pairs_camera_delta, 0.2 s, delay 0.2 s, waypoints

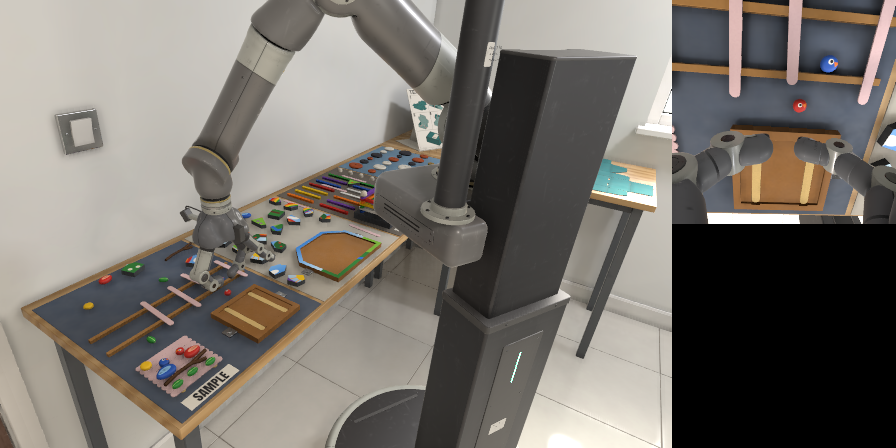R -243 123 957, -2 88 48, 53 -40 75, 18, tips 0 -22 158, 30 123 159, 0 19 160, -30 119 162. Base. Camera 1414, 4 -89 -45

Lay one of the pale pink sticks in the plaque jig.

position x=-67 y=-14 z=+48 rotation rx=-0.7 ry=-1.3 rz=+0.1 grip=+1 thumb thumb_x=+0 thumb_y=+0 thumb_z=+0 index index_x=+0 index_y=+2 index_z=-2 middle middle_x=+0 middle_y=+0 middle_z=+0 ring ring_x=+0 ring_y=+4 ring_z=-4 | base forward=+0 left=+0 turn_left=+0.0
